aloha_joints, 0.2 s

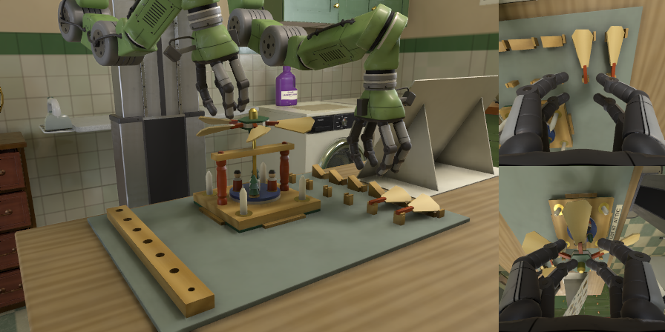R joints -12 -28 86 61 131 154 -46, 442 -58 225, 0 25 -97, -100 0 0, 47, tips 18 -31 146, 18 32 147, -18 14 147, -18 -15 147. L joints -2 16 43 40 40 -123 -141, 599 188 107, 0 5 -100, 99 -11 -1, 40, tips 18 29 146, 18 -28 147, -18 -28 146, -18 28 146. Torso joints 824. Base. Camera 1112 -437 309, -82 52 -25, 54 84 -1
[-0.043, 0.285, 0.758, 0.692, 0.697, -2.155, -2.467, 0.32, 0.018, 0.029, 0.146, 0.018, -0.028, 0.147, -0.018, -0.028, 0.146, -0.018, 0.028, 0.146, -0.208, -0.489, 1.496, 1.072, 2.286, 2.680, -0.795, 0.37, 0.018, -0.031, 0.146, 0.018, 0.032, 0.147, -0.018, 0.014, 0.147, -0.018, -0.015, 0.147, 0.824, 0.000, 0.000, 0.000]

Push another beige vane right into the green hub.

[-0.014, 0.346, 0.630, 0.665, 0.597, -2.003, -2.496, 0.32, 0.018, 0.028, 0.146, 0.018, -0.028, 0.147, -0.018, -0.028, 0.146, -0.018, 0.027, 0.146, -0.208, -0.491, 1.498, 1.072, 2.285, 2.681, -0.796, 0.37, 0.018, -0.032, 0.146, 0.018, 0.031, 0.147, -0.018, 0.013, 0.147, -0.018, -0.014, 0.147, 0.824, 0.000, 0.000, 0.000]
